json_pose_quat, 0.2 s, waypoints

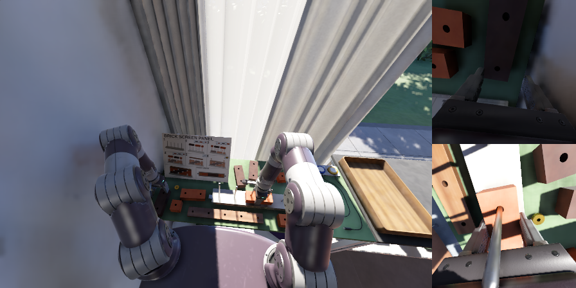R 388 -180 60, 0 1 -100, 100 3 0, 55. L 365 376 72, 0 0 -100, 3 100 0, 73. Base. Camera 22 10 887, 66 8 -74, 12 -99 0
{"right": {"position": [0.388, -0.180, 0.060], "rotation": [0.004, -0.698, -0.716, -0.003], "gripper": 0.055}, "left": {"position": [0.365, 0.376, 0.072], "rotation": [0.001, 0.017, 1.000, -0.002], "gripper": 0.073}, "base": [0.000, 0.000, 0.000]}

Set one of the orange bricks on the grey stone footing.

{"right": {"position": [0.388, -0.180, 0.061], "rotation": [0.005, -0.698, -0.716, -0.003], "gripper": 0.045}}
